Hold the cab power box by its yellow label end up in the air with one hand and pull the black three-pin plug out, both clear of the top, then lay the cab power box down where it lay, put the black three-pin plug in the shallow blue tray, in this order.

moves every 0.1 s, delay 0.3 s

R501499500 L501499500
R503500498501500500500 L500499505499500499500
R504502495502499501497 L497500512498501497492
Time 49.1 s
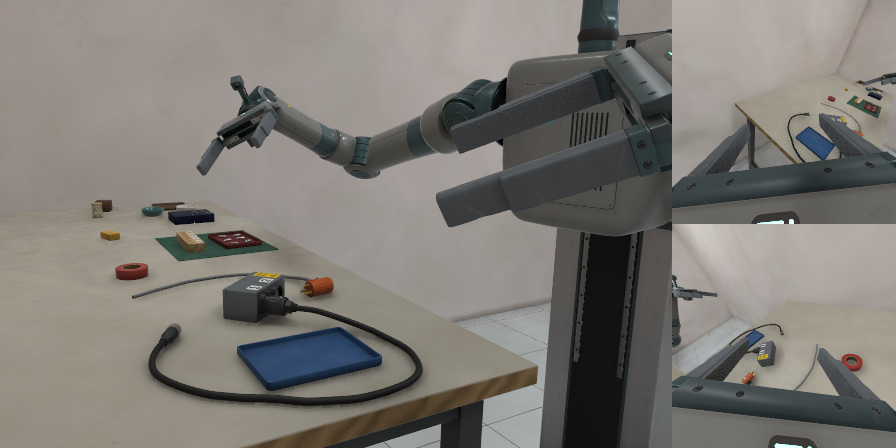C510 R445519529486540409415543532128e520526633 L520509358414537536525470592128e628548356

R508505490505499501500 L491501525496502494500
R510509485508498502495 L486503537494503490493
R513514480511498502500 L481504548492503487500
R516518475513497503497 L479505555491503485494e458477499
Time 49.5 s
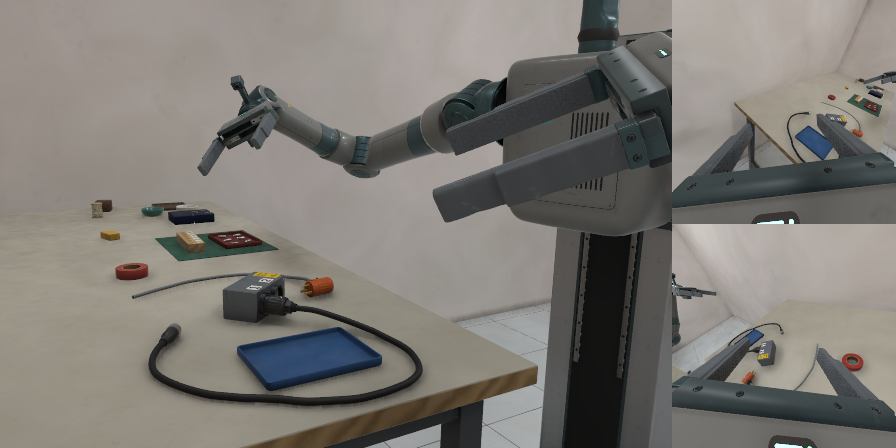C510 R446520528487542410415541532125e519525633 L519509362416541535525471592120e627547355

R519520472515497503500 L478507559491503485500
R520522470515496503496 L477508560490504485493
R520523470516496503500 L478509560490504484500
R519524470516496503496 L478510559490504484494
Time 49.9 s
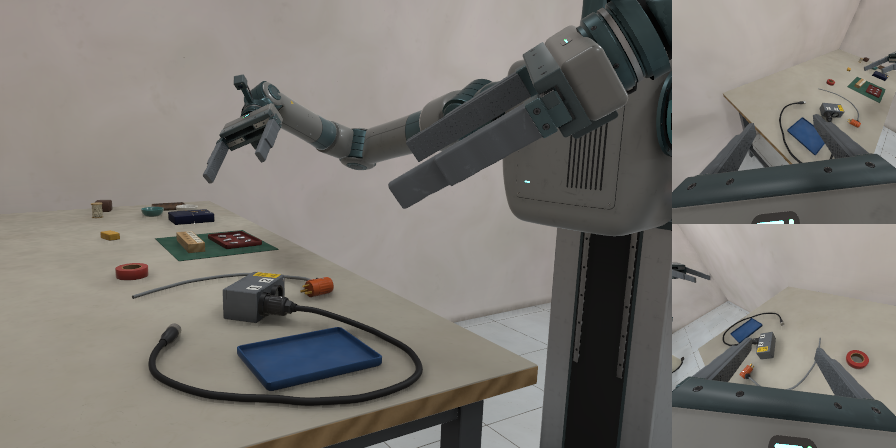C510 R450526520488554417413534535117e515518632 L511511380425557533524476594107e614539355

R519524471516496503500 L479511559490504484500e450460509
R519524472515496503500 L479513559491504485493e455456509
R519523473514497503500 L479514558491504484500e455451512
R518522475513497503493 L479515559491504484493e452452519
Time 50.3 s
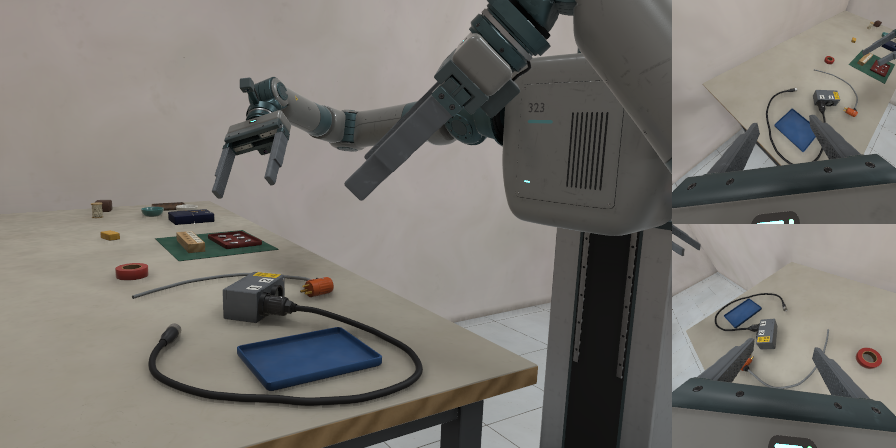C510 R456534509489569428410524537109e507504629 L503515401439574528524484596094e595529358

R517522476513497503500 L479516558490504484500e448453527
R517524475514497503497 L479517559490504485494e449453532
R518527473515496503500 L479519558491504485500e449459539
R518528472515496503497 L479519557491504485494e450457545
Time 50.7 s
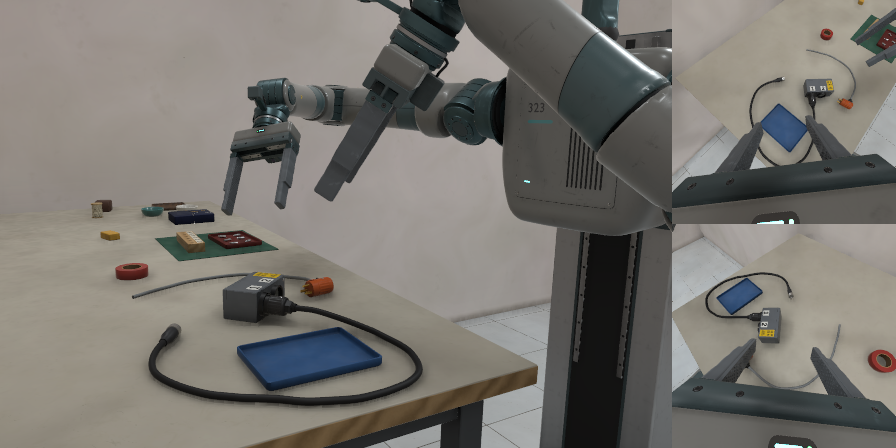C510 R462543500490580440408515536102e498487621 L495521421456587521526490596080e579512364

R518527473514496503500 L480520556491504485500e450467552
R516524477512497503500e473467442 L481519554491504486497e456466556
R513518482510498503500e478478451 L484517546493503488500e463472551
R510514487507498502500e485488463 L489513535494502491500
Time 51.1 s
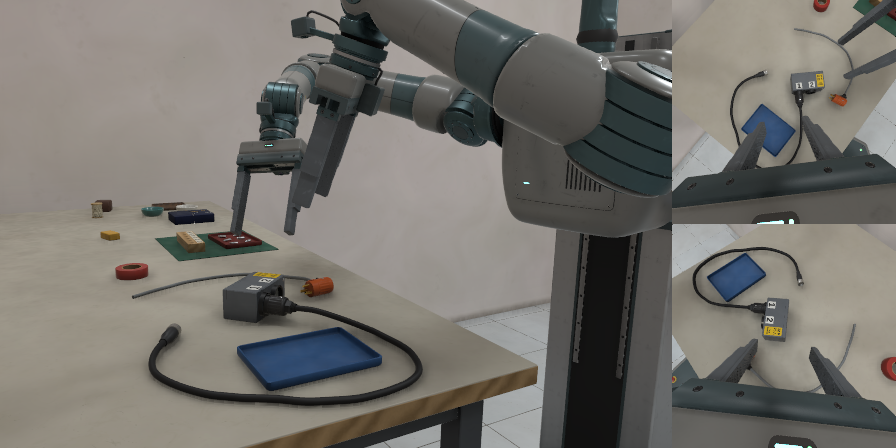C510 R467553491489589455406506534096e486470602 L488528441474596512529496596068e562497379

R507508492504499501500 L494508521
L498503510
L500500503500501500500
hold
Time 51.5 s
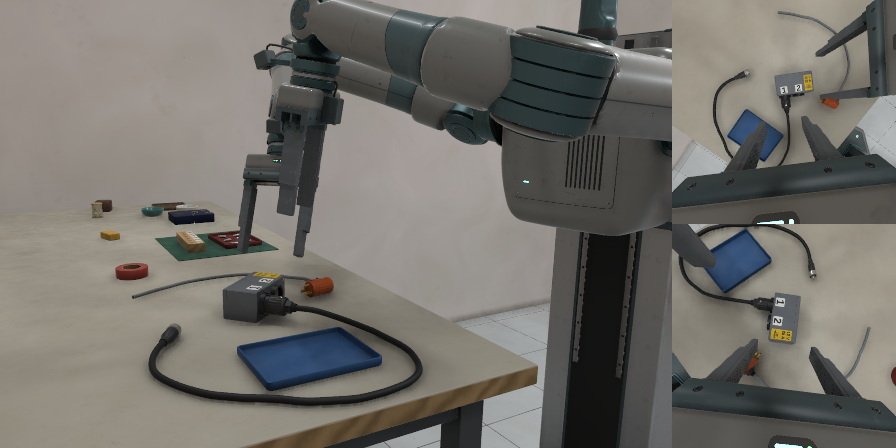C510 R470559486488593464405500532096e480463588 L483533454487599505532500595065e551489394

hold
R501499500
hold
L502499500
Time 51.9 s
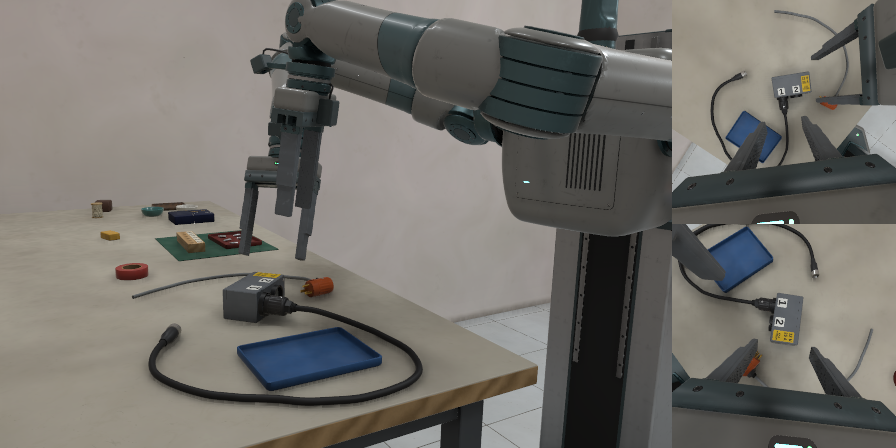C510 R471559485488593464405500532096e480463587 L483533455487599505533500595065e550489395

R502498499 L503499500
hold
hold
R502498500 L502498499
hold
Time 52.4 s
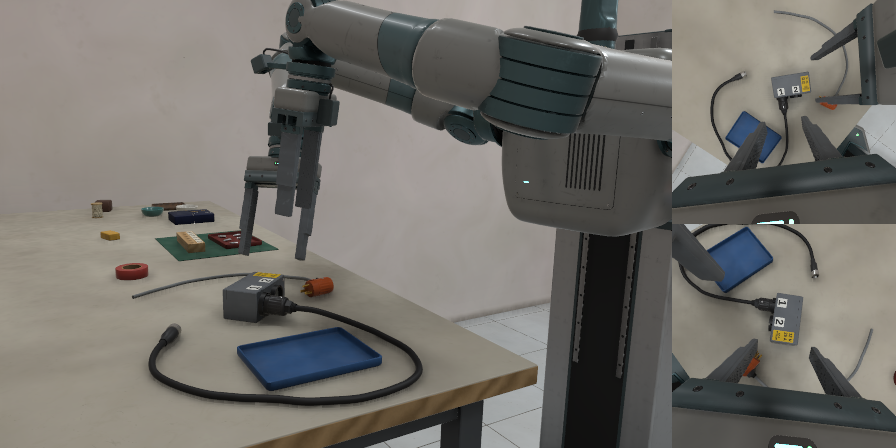C510 R471559485488593464405500532096e480463587 L483533455487599505533500594065e550489395

hold
R501505498501500500494
R499512495501500500487
R498522491e491497475
R497528489500500500482e490496470
R497529488e490495466
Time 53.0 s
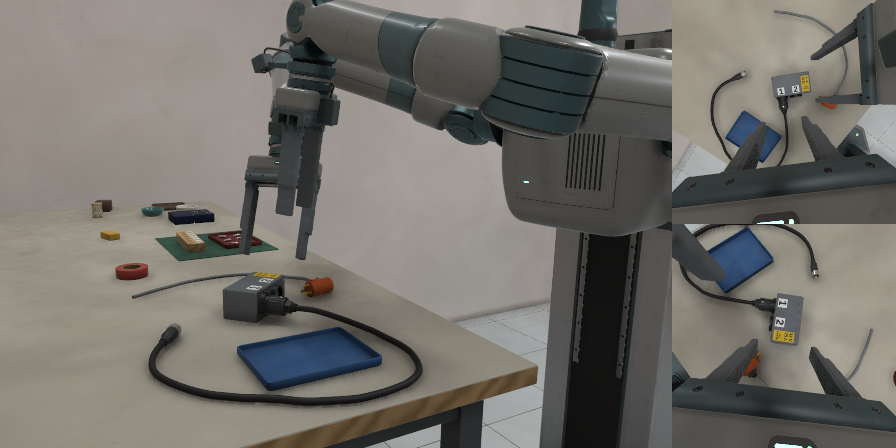C510 R471560485488593465405500532096e479463586 L483533455487599505533500595065e551489395

R498527489500500500479e490498468
R499522491e492500474
R500518493
R500511496
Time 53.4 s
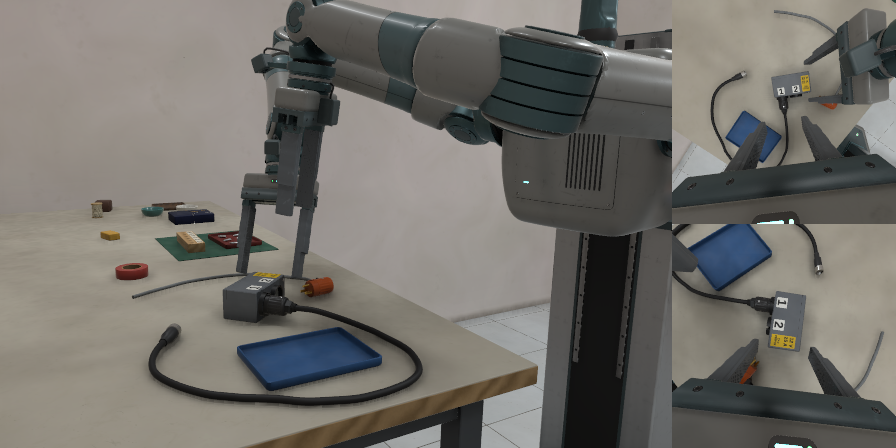C510 R469569481488593465405500532075e476461576 L483533455487599505533500595065e551489395

hold
R501500500
R502499500500500501460
R502499500500500501460
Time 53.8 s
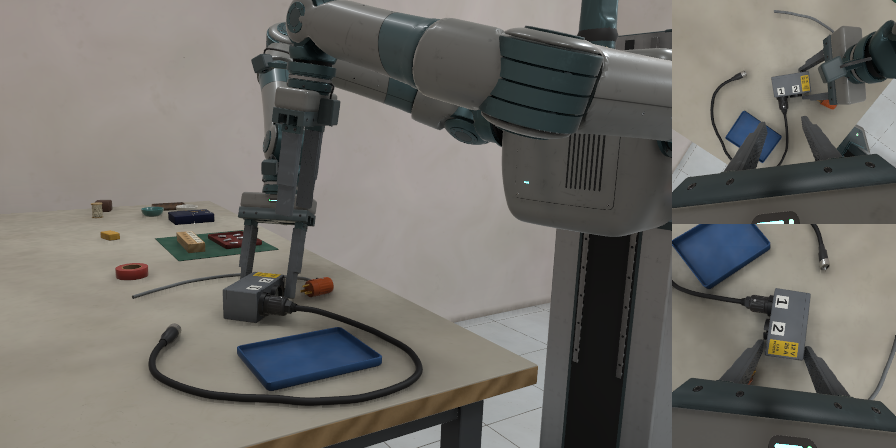C510 R469575479488593465405500532075e474462571 L483533455487599505533500595065e551489395

R501499500500500500460
R501499500500500500490
R501499500500500500490
R501499500500500500490
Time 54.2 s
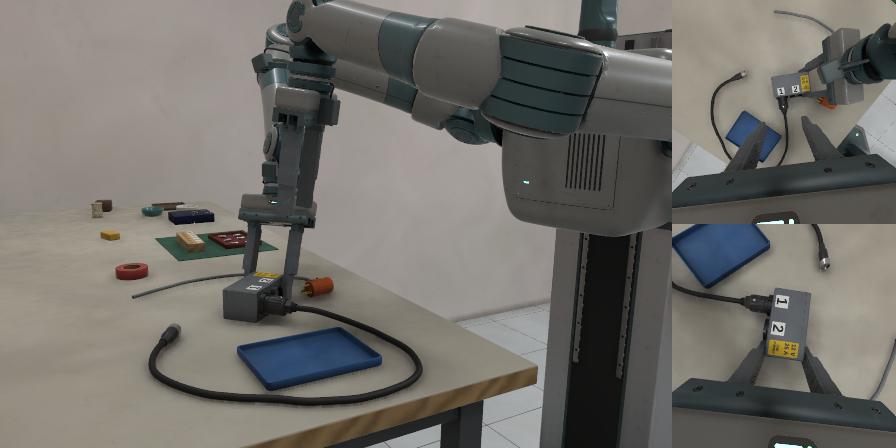C510 R469575479488593465405500532060e474462571 L483533455487599505533500595065e551489395

hold
hold
hold
hold
hold
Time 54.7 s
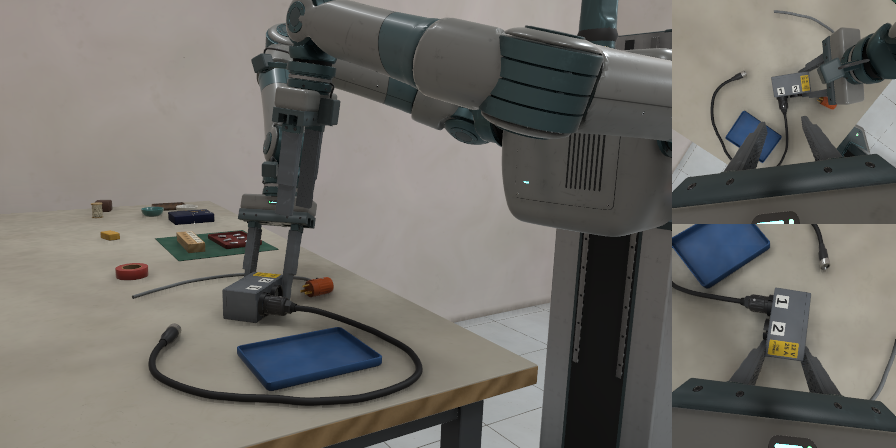C510 R469575479488593465405500532060e474462571 L483533455487599505533500595065e551489395

R502492500 L501502500
R502484500 L501504500500499500497
R504470498 L500508500
R506459498 L500510501500500500497
R509452497 L499512501
R510452497 L499512501500500501500
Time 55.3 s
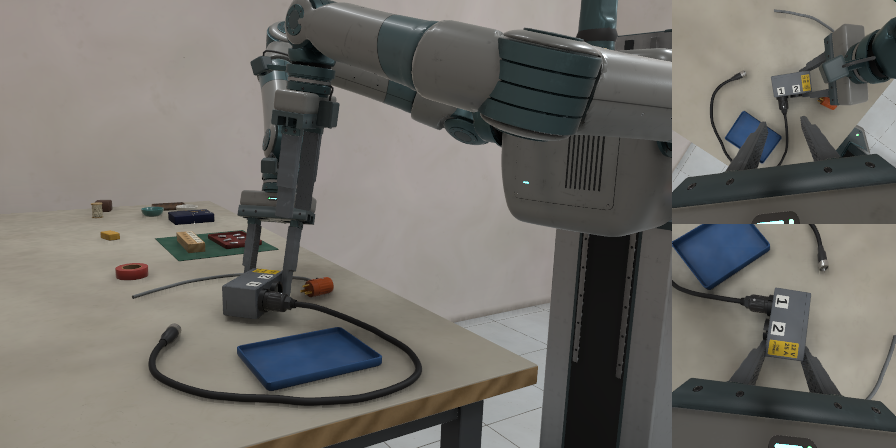C510 R469572479488593466405500532060e475459572 L483535455487599505532500595062e550490395

R509462496 L499509500
R507472497 L500506500
R505484498499500500500 L501503500
hold
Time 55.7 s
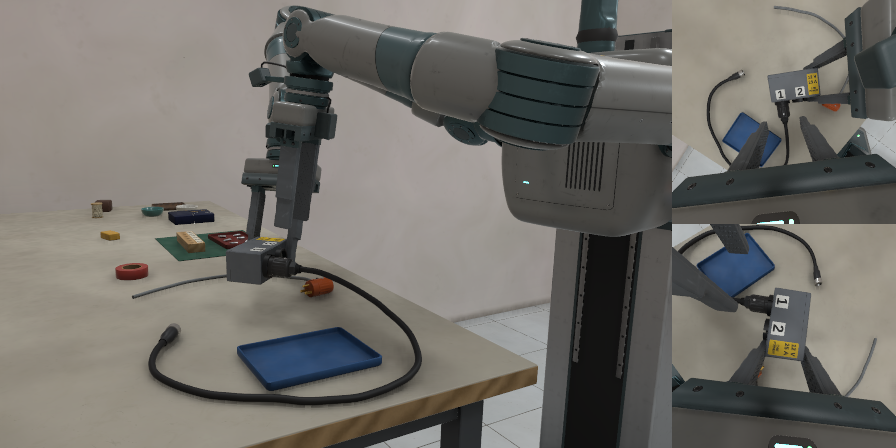C510 R471556478488593466405500532060e480451575 L482539456487599505532500595059e550493395

hold
hold
hold
L500506499500500500497
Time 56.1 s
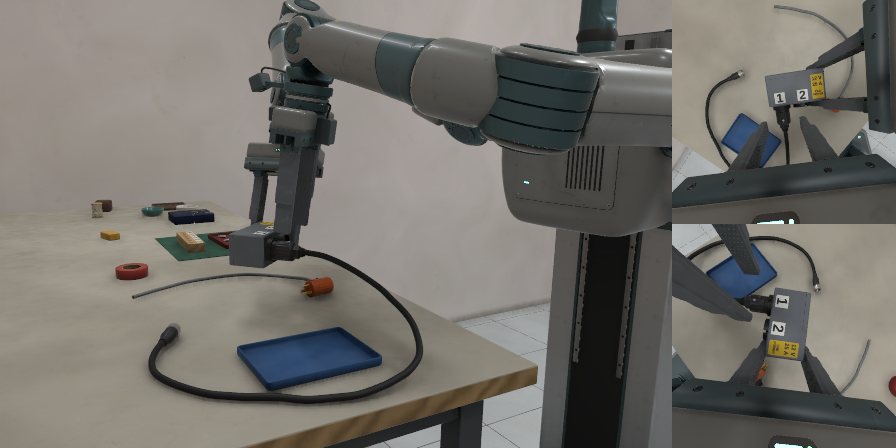C510 R472553478488593466405500532060e481449575 L482540456487599505532500595059e550493395

L499514500500500500490
R502498500498500500500 L498524500
L497527501500500500487
L498525501
L499520501
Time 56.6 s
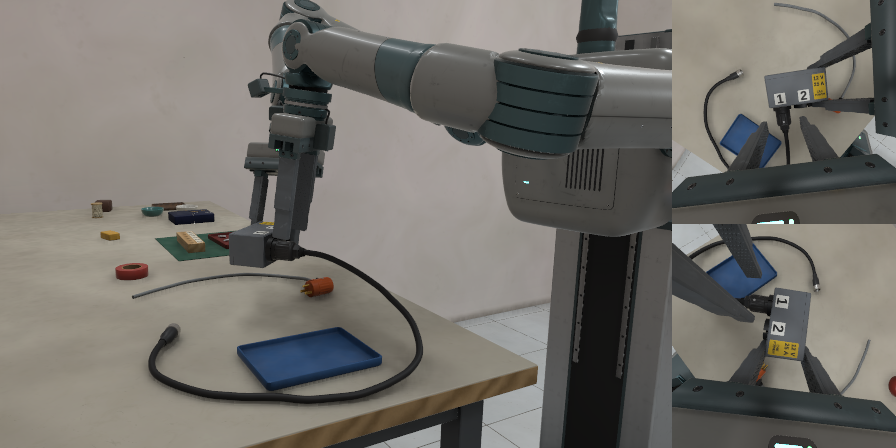C510 R472553478488593465405500532060e481449575 L481543456487599505532500595059e550494395

L500512500
hold
hold
L501499500500500500460
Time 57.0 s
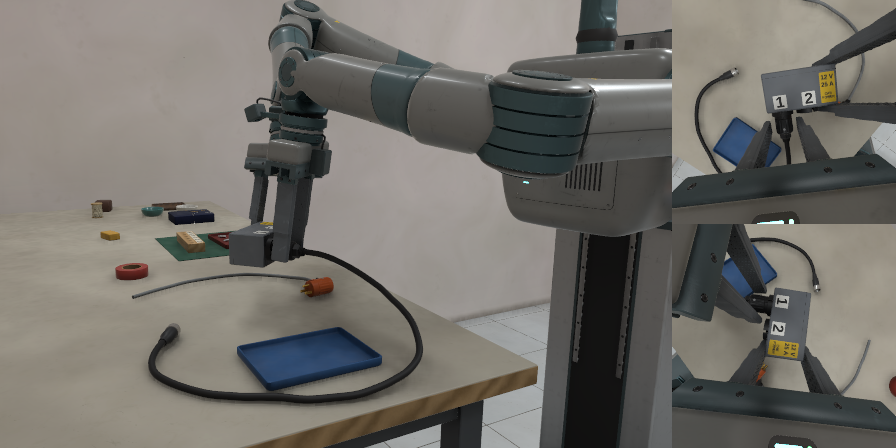C510 R472553478488593465405500532060e481449576 L480552456487599504532500595046e550500396

L502499500500500500460
L502499500500500500469
hold
hold
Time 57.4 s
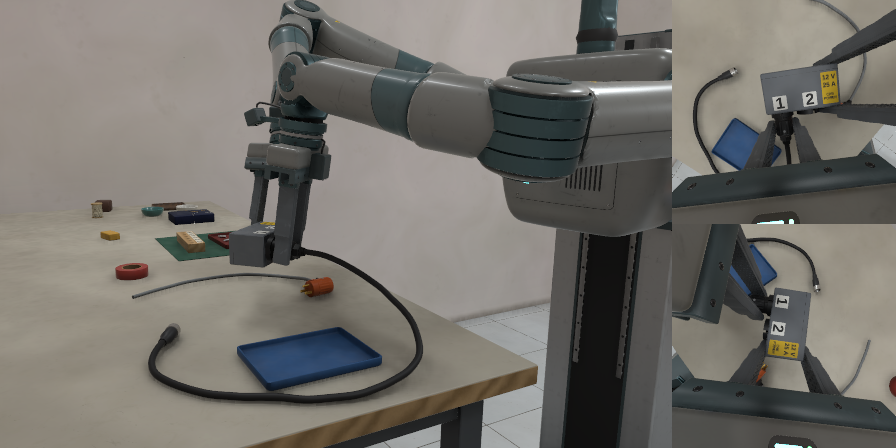C510 R472553478488593465405500533060e481449576 L480553456487599505532500595029e550501396

hold
R498498500499503501500 L503498499500500499500
R495498501500505501500 L505498499500500498500
R493498502500508502500 L506500498501500501500
R492498503500509502500 L508500498501500502500
R492498503 L509499498499500496500
L510496497496500489500
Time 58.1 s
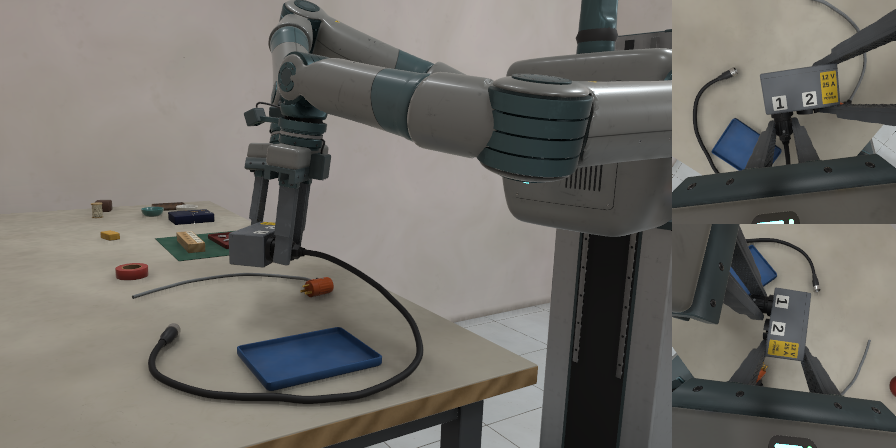C510 R472553477488593464406500533060e481449576 L480553456487599505532500595029e550501396

L508498498498500494500
R490498504500508502500 L507501498501500503500
L508500497501501501500
R492497501 L510497496498501492500
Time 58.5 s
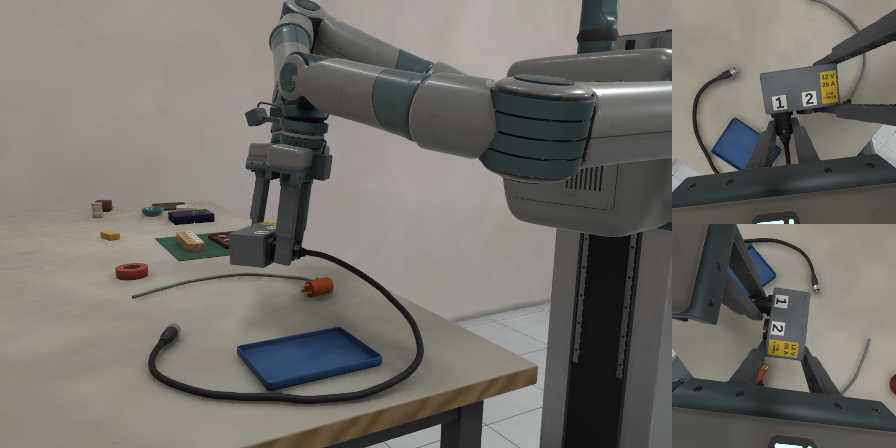C510 R472553477487593465406500534060e481449576 L480552456491599504532500595029e549499398

L509498497498500495500
R491498504 L507501499501500503500
L508500498500500500500
L510497496498500492500
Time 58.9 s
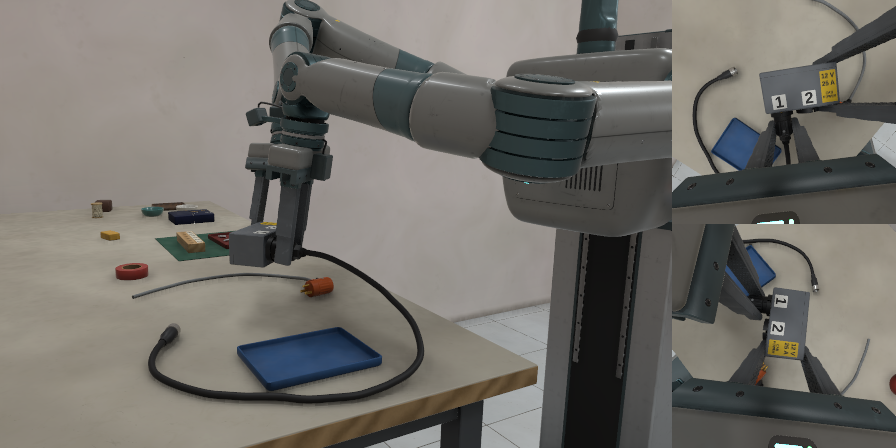C510 R472553477487593465406500535060e481449576 L480552455491599504532499595029e549499397

L509498497499500495500
L507501499501500503500
L508501498500500500500
L510497496498500492500
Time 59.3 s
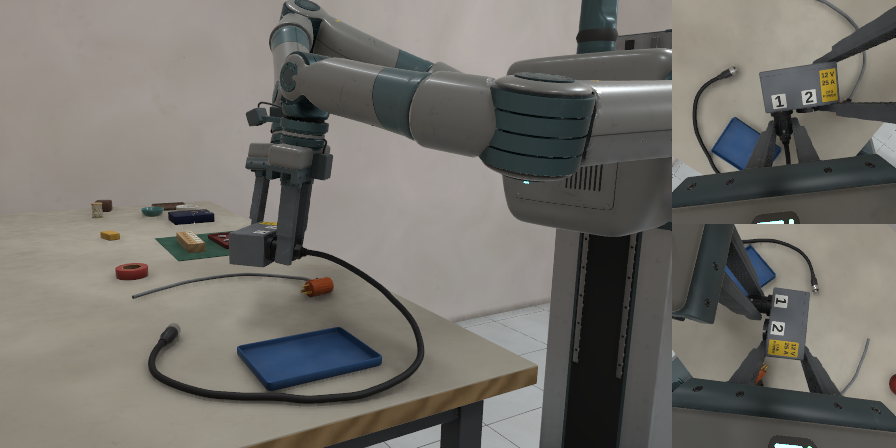C510 R472553477487593465406500535060e481449576 L481552455491599504532499595029e549499397

L509498497499500495500
L507501498501500504500
L504500499500500503500
L504496499498500494500
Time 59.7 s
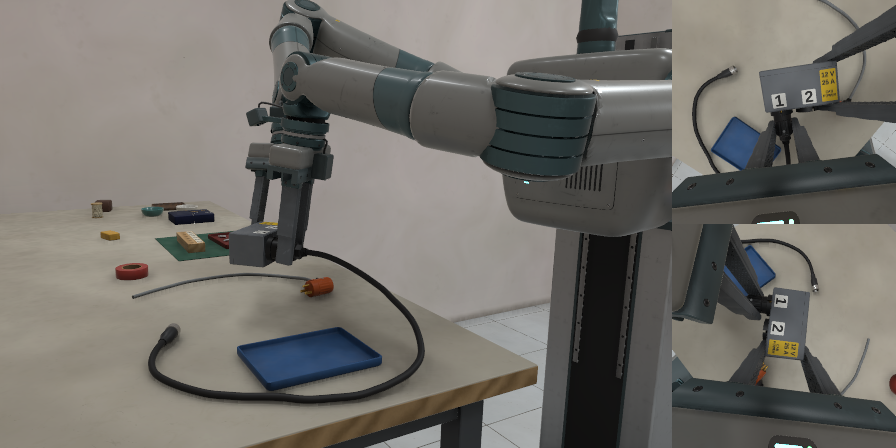C510 R471553478486593465407499536060e481448576 L482552455491600504532499595029e550499397

L503495500498501493500
L501498502500500499500
L501500500501500504500
L502499499
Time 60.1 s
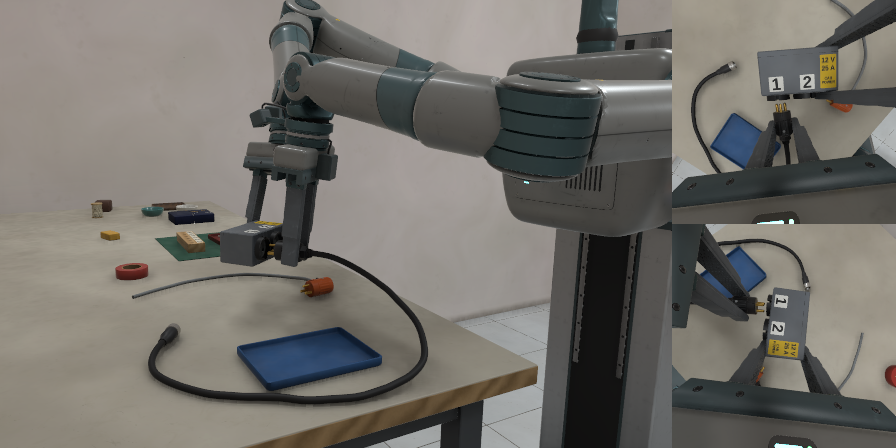C510 R470552478483593466409498541060e482448575 L483552455493600504532499595029e549499397

hold
hold
hold
L508499497
